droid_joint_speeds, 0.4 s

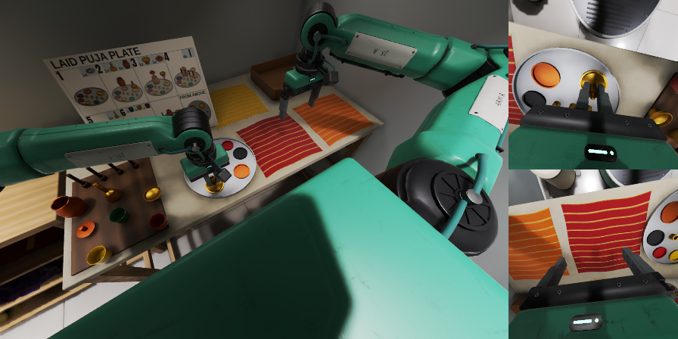R joints 102 80 -90 125 -82 98 -135, 431 -399 907, 0 0 -100, 0 100 0, 110. L joints 90 10 -95 114 -92 85 -75, 396 -66 802, 0 0 -100, 1 100 0, 15. Torso joints 482. Base. Head -32 57. Camera 114 -39 1259, 46 -28 -84, -53 -85 0

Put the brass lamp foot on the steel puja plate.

[0.00, 0.00, 0.00, 0.00, 0.00, 0.00, 0.00, 0.00, 0.01, 0.00, 0.01, 0.01, 0.01, 0.01, 0.00, 1.00, 0.001, 0.000, 0.000, 0.000, 0.00, 0.00]
